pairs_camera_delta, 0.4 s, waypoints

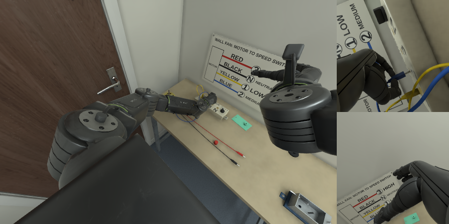R 263 -101 314, -1 -50 86, 99 -10 -5, 81, tips 13 -10 103, 18 89 104, 3 90 105, -11 90 102, -24 88 86. L 253 -97 821, 1 -50 87, -100 4 4, 1, tips 14 -28 90, 16 -46 92, 6 -38 53, -8 -37 46, -18 -35 42. Camera 657, 0 -61 -79

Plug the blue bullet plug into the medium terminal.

R: position x=+0 y=+0 z=+0 | L: position x=+1 y=+6 z=+5 rotation rx=-0.1 ry=+0.0 rz=+0.0 grip=-1 thumb thumb_x=+3 thumb_y=-15 thumb_z=-9 index index_x=+3 index_y=+15 index_z=-11 middle middle_x=+0 middle_y=+0 middle_z=+0 ring ring_x=+0 ring_y=+0 ring_z=+0 little little_x=+0 little_y=+1 little_z=+0
